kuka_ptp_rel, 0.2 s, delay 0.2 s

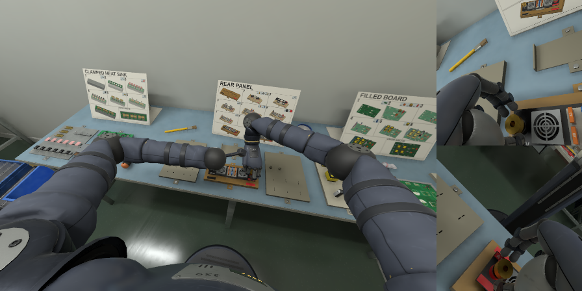R joints 75 10 -93 61 103 -106 -139, 484 -68 864, 0 0 -100, -97 -23 0, 31, tips 15 23 124, 24 69 125, 7 70 125, -10 40 66, -21 39 59. L joints 65 32 -92 114 29 -99 110, 484 111 864, 0 0 -100, -89 -45 0, 30, tips 15 -24 124, 24 -70 125, 6 -69 125, -10 -40 66, -22 -40 59. Torso joints 718. Base. Camera 127 15 1426, 64 13 -76, 19 -98 0

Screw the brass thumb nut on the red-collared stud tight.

R: PTP_REL {A1 0.17, A2 -0.44, A3 -0.45, A4 0.02, A5 -0.91, A6 -0.84, A7 -2.52}
R: GRIP(20.2)
R: SET_thumb({thumb_x 0.0, thumb_y 3.0, thumb_z 0.0})
R: SET_index({index_x 0.0, index_y -3.0, index_z 0.0})
R: SET_middle({middle_x 0.0, middle_y -2.0, middle_z 0.0})
L: PTP_REL {A1 -0.52, A2 -0.97, A3 0.93, A4 -0.85, A5 0.91, A6 -2.13, A7 1.89}
L: GRIP(20.0)
L: SET_thumb({thumb_x -1.0, thumb_y -2.6, thumb_z 0.0})
L: SET_index({index_x 0.0, index_y 2.0, index_z 0.0})
L: SET_middle({middle_x 0.0, middle_y 3.0, middle_z 0.0})
